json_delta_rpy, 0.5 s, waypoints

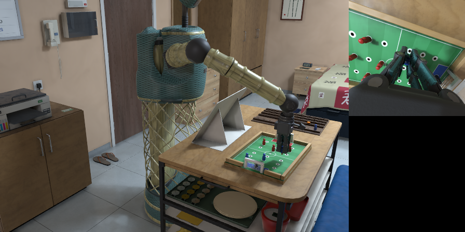R 772 -542 81, -1 1 -100, -24 -97 -1, 10. Base. Camera 827 -1997 749, -37 86 -34, 92 39 -1

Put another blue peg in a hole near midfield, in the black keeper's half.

{"arm": {"position": {"x": 0.0, "y": -8.7, "z": -21.2}, "rotation": {"roll": -0.4, "pitch": -0.1, "yaw": 0.0}, "grip": 0.00}, "base": {"forward": -0.1, "left": 0.0, "turn_left": 0.0}}
